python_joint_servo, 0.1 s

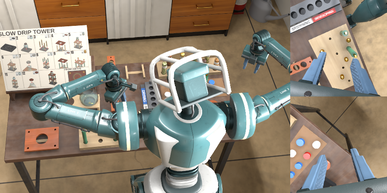R joints 109 72 -114 97 -85 84 -121, 438 -417 220, -1 0 -100, -58 -81 0, 44. L joints 98 73 -95 139 -76 84 -61, 273 220 242, -12 -16 -98, -80 60 -1, 46. Torso joints 414. Base. Camera -739 278 1708, 58 -9 -81, -12 -99 3
right.servo_j([1.903, 1.263, -1.983, 1.699, -1.481, 1.470, -2.113])
right.gripper.move(0.044)
left.servo_j([1.713, 1.278, -1.651, 2.434, -1.329, 1.473, -1.065])
left.gripper.move(0.046)
torso.move(0.414)
base.move(0.000, 0.000, 0.000)

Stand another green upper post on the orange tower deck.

right.servo_j([1.903, 1.262, -1.983, 1.700, -1.482, 1.470, -2.111])
left.servo_j([1.671, 1.476, -1.663, 2.452, -1.384, 1.509, -1.263])
